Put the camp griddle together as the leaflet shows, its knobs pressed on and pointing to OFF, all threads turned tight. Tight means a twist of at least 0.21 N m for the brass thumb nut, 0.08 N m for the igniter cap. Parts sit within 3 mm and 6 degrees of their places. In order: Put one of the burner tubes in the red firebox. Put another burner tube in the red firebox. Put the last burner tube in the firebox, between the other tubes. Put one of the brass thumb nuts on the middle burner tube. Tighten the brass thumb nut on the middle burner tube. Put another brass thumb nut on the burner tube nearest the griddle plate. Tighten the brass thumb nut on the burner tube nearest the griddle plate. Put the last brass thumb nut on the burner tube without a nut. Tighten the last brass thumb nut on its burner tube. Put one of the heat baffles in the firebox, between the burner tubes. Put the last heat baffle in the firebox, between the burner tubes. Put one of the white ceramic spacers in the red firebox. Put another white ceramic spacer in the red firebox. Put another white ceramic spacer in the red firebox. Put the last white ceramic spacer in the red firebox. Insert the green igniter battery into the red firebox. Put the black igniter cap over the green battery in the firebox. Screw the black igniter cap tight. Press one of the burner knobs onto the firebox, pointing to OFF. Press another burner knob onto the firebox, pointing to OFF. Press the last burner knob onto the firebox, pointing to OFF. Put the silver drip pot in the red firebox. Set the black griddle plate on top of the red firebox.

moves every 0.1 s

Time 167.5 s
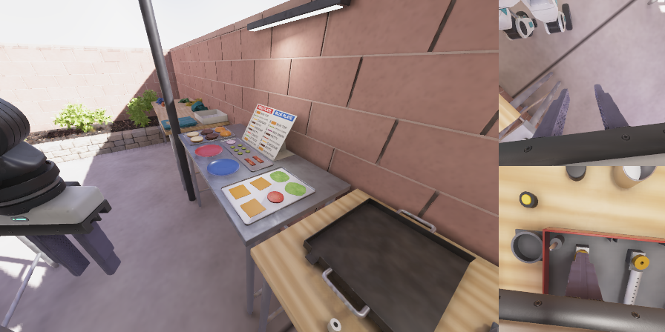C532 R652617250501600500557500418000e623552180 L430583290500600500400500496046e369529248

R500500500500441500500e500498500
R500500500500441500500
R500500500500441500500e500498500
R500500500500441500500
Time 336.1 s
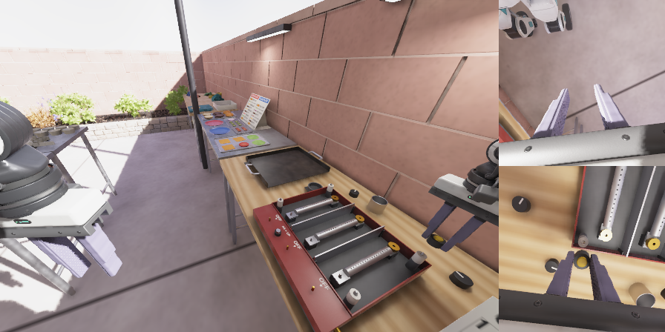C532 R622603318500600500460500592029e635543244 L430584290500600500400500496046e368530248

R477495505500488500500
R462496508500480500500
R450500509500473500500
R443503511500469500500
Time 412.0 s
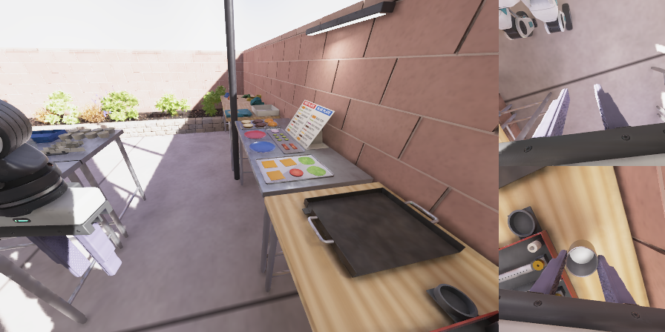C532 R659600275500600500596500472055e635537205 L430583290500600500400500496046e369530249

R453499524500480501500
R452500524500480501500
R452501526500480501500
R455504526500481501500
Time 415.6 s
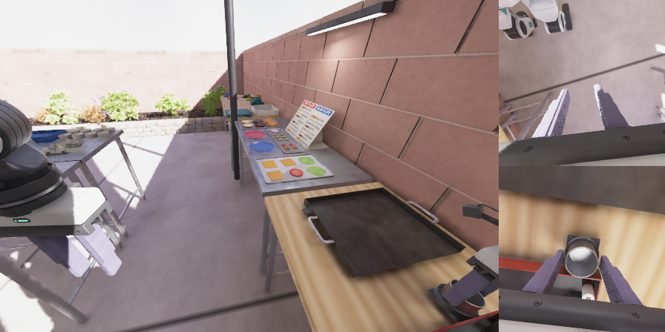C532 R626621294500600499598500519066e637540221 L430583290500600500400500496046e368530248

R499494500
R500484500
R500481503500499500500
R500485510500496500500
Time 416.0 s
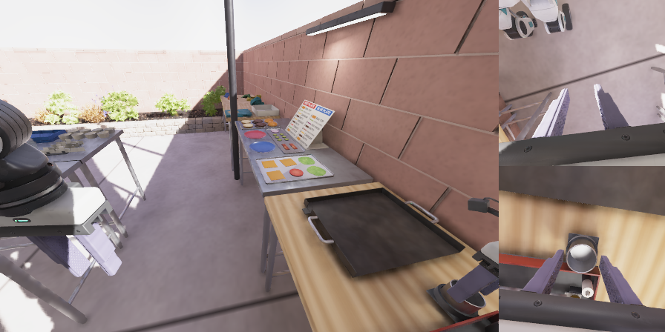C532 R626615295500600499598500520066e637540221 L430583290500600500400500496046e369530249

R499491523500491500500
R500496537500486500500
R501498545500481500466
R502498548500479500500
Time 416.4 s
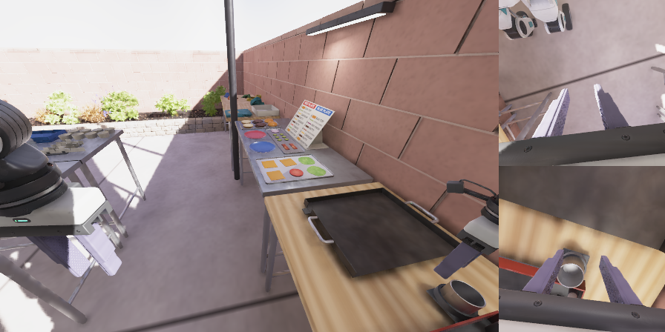C532 R626613309499600499592501539066e637545235 L430583290500600500400500496046e369530248

R502498543501481500500e492508541
R502499532501486499500e493502529
R501499519501491499500
R501499508
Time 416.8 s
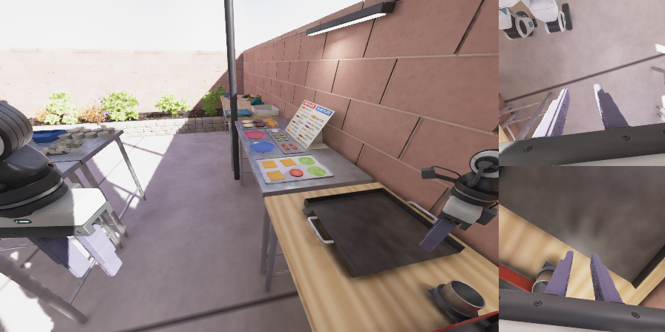C532 R627612323500600499581501558032e634547249 L430584290500600500400500496046e369530248

hold
hold
hold
hold
hold
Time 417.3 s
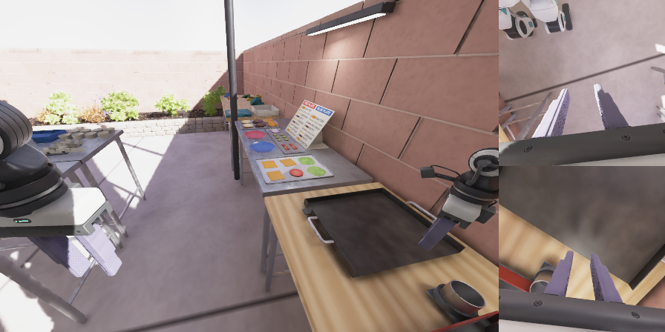C532 R627612324500600500581500559032e634547249 L430583290500600500400500496046e369530248

B501500504
B506500516
B512500532
R498501502 L499501501 B518501547
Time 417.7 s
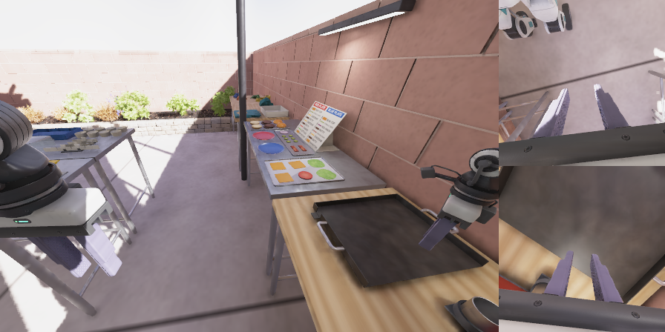C532 R627612324500600500581500559032e634547246 L430583290500600500400500496046e369530250

R498501502 B523501558
R498500501 B526501565
L499500500 B527502567
B526502564
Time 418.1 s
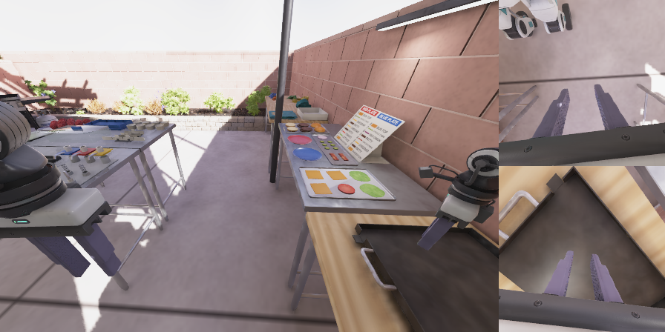C532 R626612324500600499581501559032e634547245 L429583290500600500400500496046e369530250

R500499500 B523501557
B518501546
B512501532
B505500516
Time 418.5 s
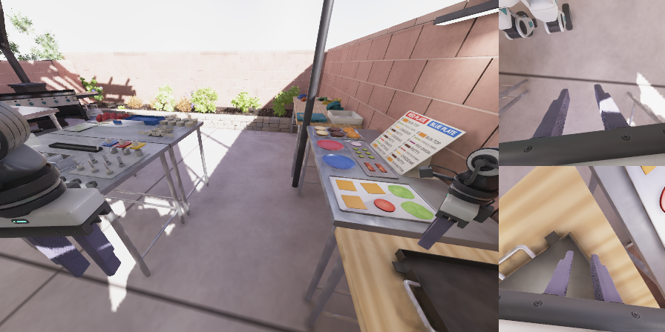C532 R627612324500600499581500559032e634547248 L430583290500600500400500496046e369530248

R502499498 L501500500 B501500500
B501500485
B503500473
R500501500 L501500501 B505500462
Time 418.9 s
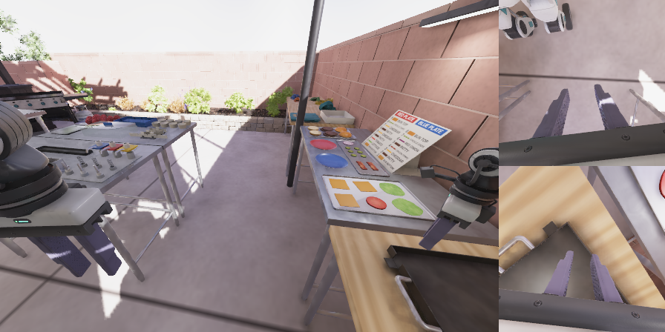C532 R627612324500600500581500559032e633547251 L430584290500600500400500496046e368530246

B506500451
R501501499 B508499442
B509499435
R501500500 L501500501 B509499430
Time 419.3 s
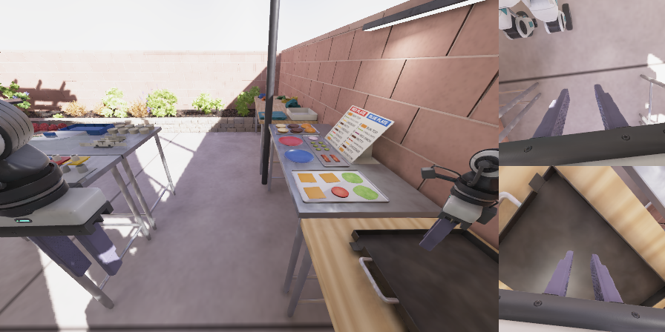C532 R627612323500600500581500559032e633547252 L430583290500600500400500496046e368530244

B509500426
B509500424
B509499425
B509499428
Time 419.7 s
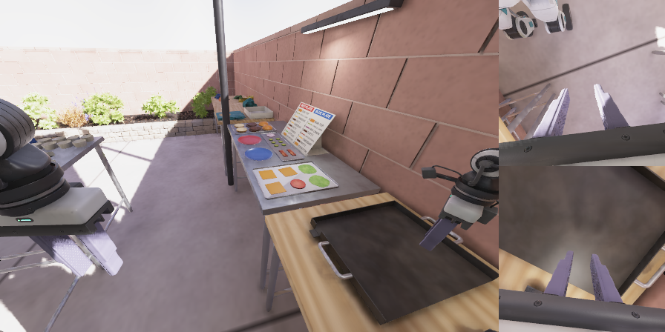C532 R627612323500600500581500559032e633547252 L430583290500600500400500496046e368530245

L500500500 B508499433
B507500440
B506500448
R499500500 B505500458
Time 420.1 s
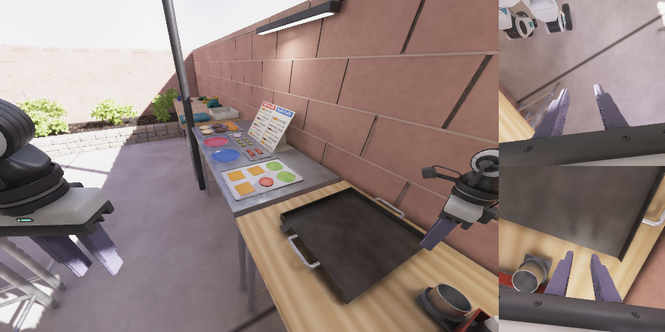C532 R627612323500600500581500559032e633547251 L430583290500600500400500496046e368530247

B504500469
L499500499 B503500482
R499500501 B501500493
R498500501
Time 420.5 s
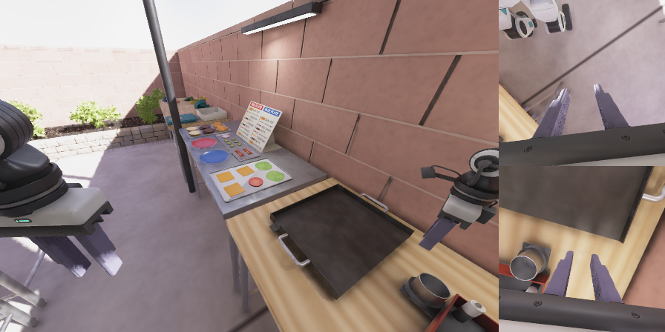C532 R627612324500600500581500559032e634547249 L430583290500600500400500496046e369530249

hold
hold
hold
R500497511503500499500 L510499504500499500486
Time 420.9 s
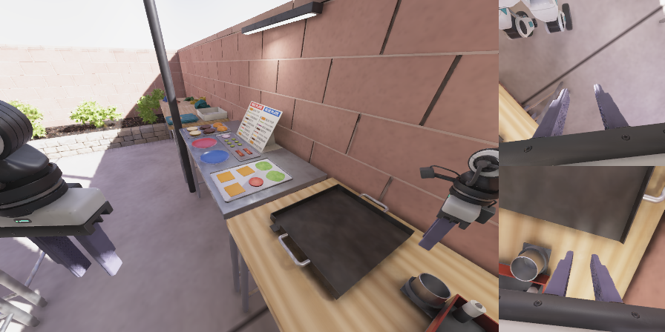C532 R627612324500600500581500559032e634547249 L430583290500600500400500496046e369530249

R500494525506500497500 L522500508500497500500
R501498543510501495500 L535505514500495500500
R501503557514501493500 L545511517500494500500
R501505563515501492500 L550514518500494500500e534489544
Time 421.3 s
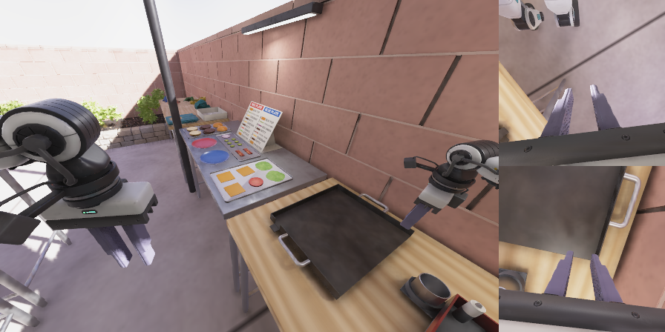C532 R627612345508598517581484557032e630549257 L447586296499600500401499488032e377526263

R502506565516502492500 L552515518500493499500e537491541
R502506565517503492500 L551516518501493499500e540495538
R501506561516503492500 L551518517501493499500e543499535
R501509547513502493500 L551518516500493499500
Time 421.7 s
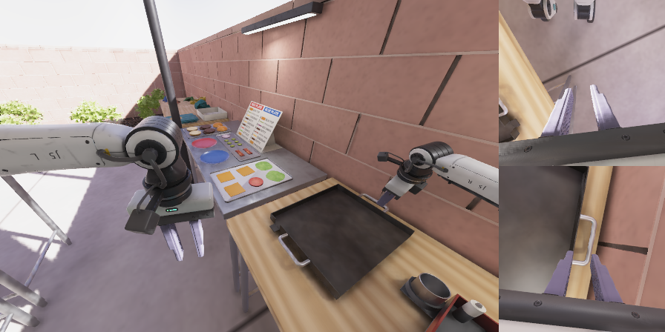C532 R627614371520591537580463547032e622552270 L469594304499600500402499478032e395523281

R501511531509502495500 L552517517500493499500
R501508515 L552517517501492499500
L551518516501492499500
L551518517501493499500
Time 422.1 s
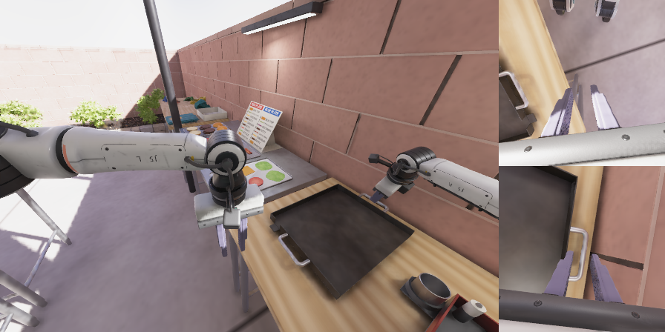C532 R627617377523588542579458544032e619554274 L492601311499600499406499467032e417526292

L551517518501493500500
L551517518501493500500e553509509
L551517518501493499500e553511505
L550517519501493499500e552513500
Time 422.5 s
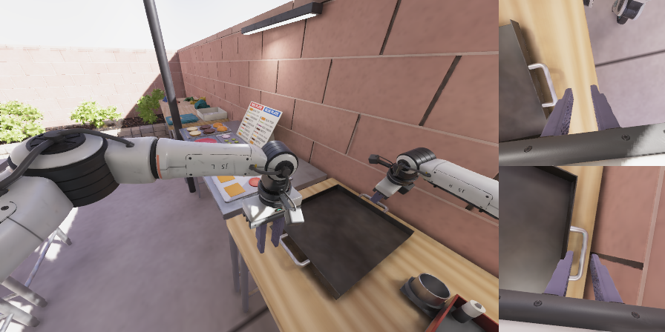C532 R627617377523588542579458544032e619555274 L514609319499600499410499457032e441531297

L546518519501494499500
L536517515501496499500
L523515511501497499500
L511509506
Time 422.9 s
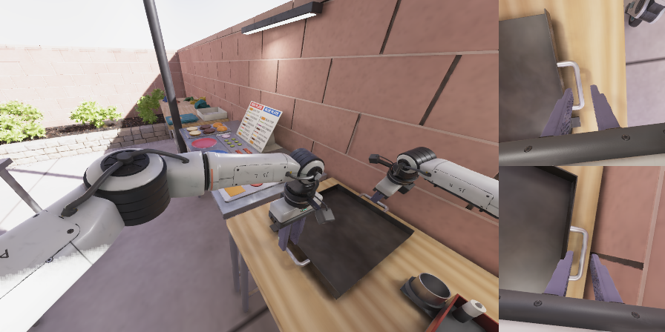C532 R627617377523588542579458544032e619555274 L528616324499600499412499452032e459538295

hold
hold
hold
L500499501
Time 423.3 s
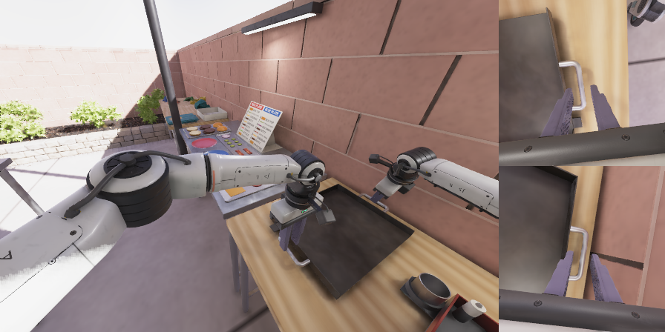C532 R627617377523588542579458544032e619555274 L528616324500600500412500452032e460538295

R500501501 L500501501
R503507505 L500508503
R505515509500501500500 L499517505
R507521511 L499524505
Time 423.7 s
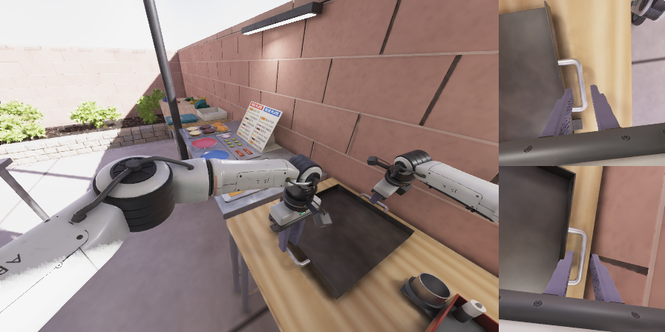C532 R629621380523588542580458544032e617556276 L528621326500600500412500452032e461540295

R506523512 L500526502500501500500
R505519509 L500522500
R504513506 L500515500
R503506504 L500508500
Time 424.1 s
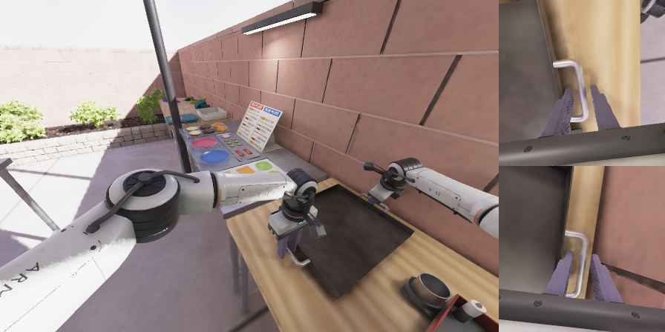C532 R631629383523588542580458544032e612559280 L528629326500600500412500452032e462546294

R501502501
hold
R500500500500500500468 L500500500500500500467
hold
hold
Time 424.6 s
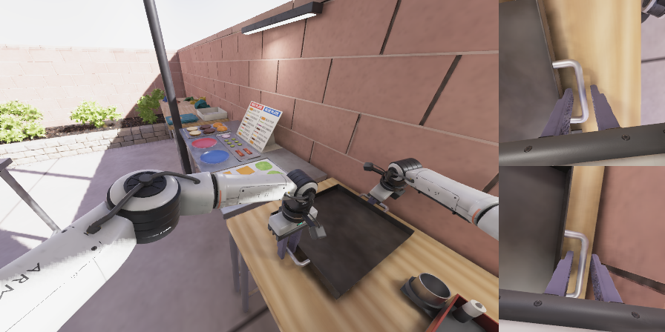C532 R631629383523588542580458544022e611559281 L528630326500600500412500452027e462546294

hold
R500500500
hold
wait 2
R500490500 L500490501
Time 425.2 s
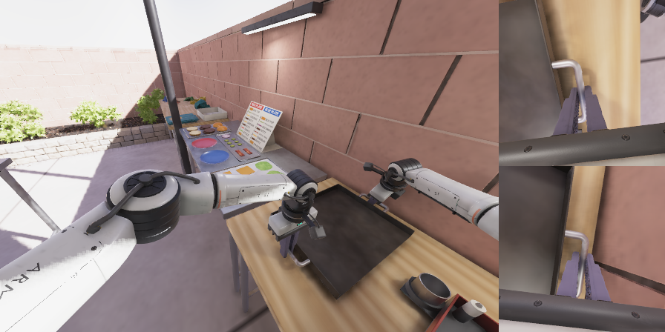C532 R631629383523588542579458544012e611559281 L528630326500600500412500453012e462546294

R500479499501501500500 L500479500
R501462494501502500500 L499462499500500500500
R501445488502503499500 L497449497501501499500
R500439477503505500500 L493443495502504499500
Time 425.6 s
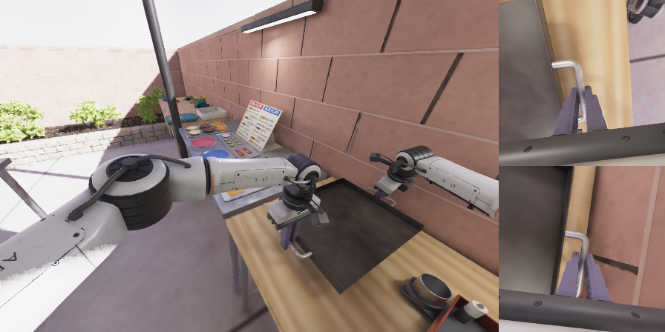C532 R631616379525588540581458542012e615555277 L527616325499600499410499456012e459540294

R501450467502507500500 L490452493501506499500
R502465459502509500500 L489466492500508499500
R501476454501511500500 L488478492500509500500
R501481451501512500500 L488483494500510500500
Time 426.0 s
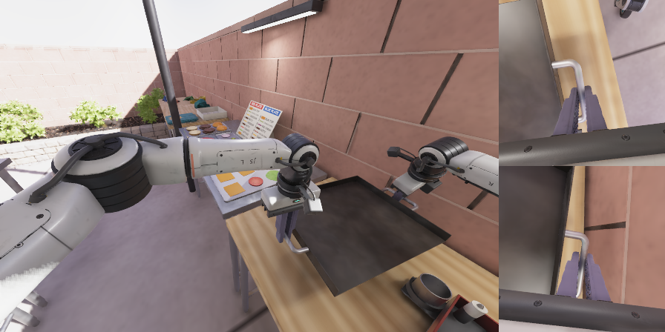C532 R633606361531588536586458530012e626550263 L522606322499600500405499469012e452532295

R500483449501512500500 L488485495500511499500
R499485447501513500500 L488487497501511499500
R499486447501513500500 L489488500501512499500
R498486447501514500500 L491488503500512500500
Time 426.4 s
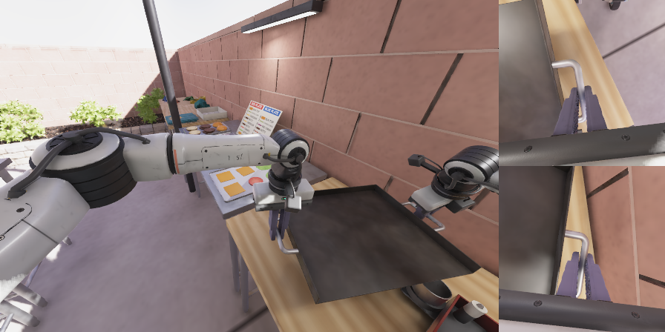C532 R634604338537588530590458512012e633547248 L517604322500600500401500488012e447531295

R497487447501514500500 L492488503500513500500
R495487447501514500500 L494488504501513500500
R493486446501514500500 L495488504501513500500
R491486446500514500500 L497487504500513499500
